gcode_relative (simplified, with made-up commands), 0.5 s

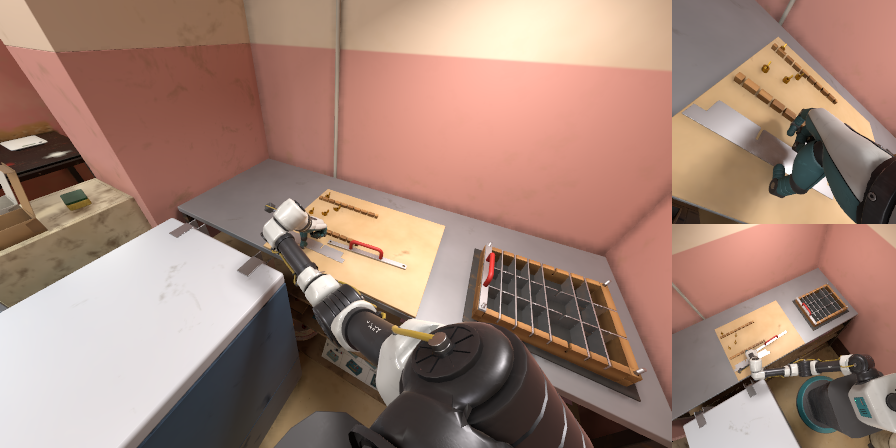R 566 -462 26, 0 0 -100, 25 -97 0, 31, tips 16 15 107, 16 79 108, 6 43 74, -10 40 66, -21 39 60. Base. Head -45 38. Camera 68 -66 630, 53 -56 -64, -71 -70 2

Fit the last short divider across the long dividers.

G91 G1 X0.1 Y0.0 Z-13.4 A0.0 B0.0 C0.0 S31.1
